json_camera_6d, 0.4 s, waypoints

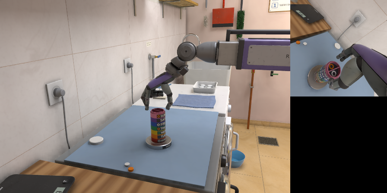R 46 37 885, 4 95 29, -99 0 12, 63, tips 15 9 122, 24 86 123, 7 87 123, -9 31 78, -18 32 69. Base. Camera 1307, -4 -96 -28
{"arm": {"position": [0.046, 0.037, 0.885], "rotation": [-0.118, 0.297, -0.948, -0.992, 0.001, 0.124], "gripper": 0.063, "thumb": [0.015, 0.009, 0.122], "index": [0.024, 0.086, 0.123], "middle": [0.007, 0.087, 0.123], "ring": [-0.009, 0.031, 0.078], "little": [-0.018, 0.032, 0.069]}, "base": [0.000, 0.000, 0.000]}

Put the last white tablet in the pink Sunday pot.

{"arm": {"position": [0.046, 0.027, 0.883], "rotation": [-0.118, 0.291, -0.949, -0.992, 0.002, 0.124], "gripper": 0.063, "thumb": [0.015, 0.009, 0.122], "index": [0.024, 0.087, 0.123], "middle": [0.006, 0.087, 0.123], "ring": [-0.009, 0.031, 0.078], "little": [-0.018, 0.033, 0.071]}, "base": [0.000, 0.000, 0.000]}
